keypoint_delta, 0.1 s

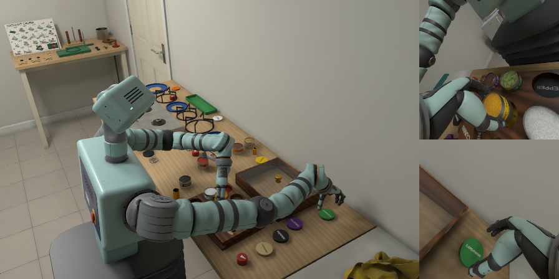R 411 915 1034, -1 100 1, 94 0 35, 70, tips 13 -2 105, 20 80 105, 5 81 105. L 9 891 1076, 0 100 0, 3 0 100, 46, tips 13 -9 105, 20 -67 105, 6 -68 106. Base. Camera 969, -2 51 86, 100 4 0

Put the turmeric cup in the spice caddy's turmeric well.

R499502500497500498505499502t500500500i500500500m500500500 L500500500499499485500500514t501481497i499509499m500511498 B500500500
